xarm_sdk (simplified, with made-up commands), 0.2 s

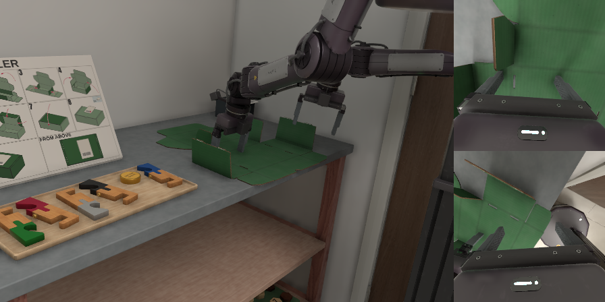R 351 -155 100, 17 0 -98, -85 -50 -15, 110. L 508 60 16, 18 -1 -98, -3 -100 0, 110. Base. Camera -249 976 422, 60 -73 -32, -75 -66 8
right.set_servo_cartesian([351.5, -155.1, 100.0, -171.2, -4.9, -60.5])
right.set_gripper_position(847)
left.set_servo_cartesian([507.7, 60.5, 16.2, 180.0, -10.5, -1.9])
left.set_gripper_position(848)
base.move(0.0, 0.0, 0.0)

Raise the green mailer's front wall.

right.set_servo_cartesian([347.1, -131.9, 76.2, -170.6, -2.5, -75.9])
left.set_servo_cartesian([506.0, 61.9, 5.8, 180.2, -10.4, -1.8])
left.set_gripper_position(850)
